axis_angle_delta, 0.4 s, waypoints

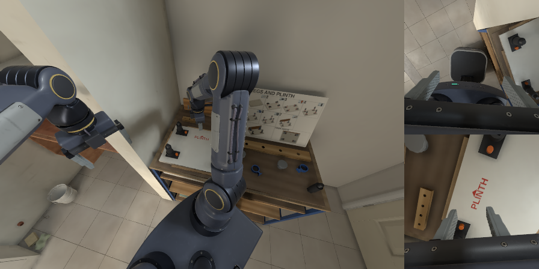R 395 -427 145, 0 -8 -100, -81 59 -5, 50. L 377 -15 366, 0 0 -100, 0 -100 0, 110. Base. Head -46 52. Camera 24 -56 727, 42 -44 -79, -73 -69 0

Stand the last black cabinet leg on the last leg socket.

right position: -10.0 -5.3 -0.4; rotation: 0.08 -0.04 -1.00 48.5
left position: 0.0 0.1 0.0; rotation: -0.45 -0.89 0.09 0.1
base: 0.0 0.0 0.0
head: 0.1 0.0
